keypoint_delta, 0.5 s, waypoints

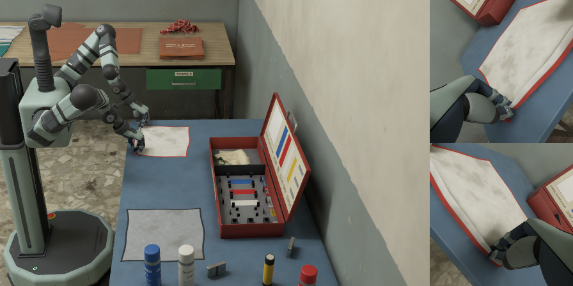R -294 1119 1789, 1 100 2, 98 -1 17, 0, tips 13 32 105, 18 41 105, 3 44 106, -11 38 102. L -300 1118 1997, 0 100 -1, -100 1 10, 0, tips 14 -33 106, 18 -43 106, 4 -42 105, -10 -38 102. Base. Camera 1132, 1 52 86, 100 -3 0

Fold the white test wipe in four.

R500496500499500499499500499t502528487i497485493m501491496r500500500 L500495499499500501499500501t502470486i498516493m500508496r500500500 B500500500
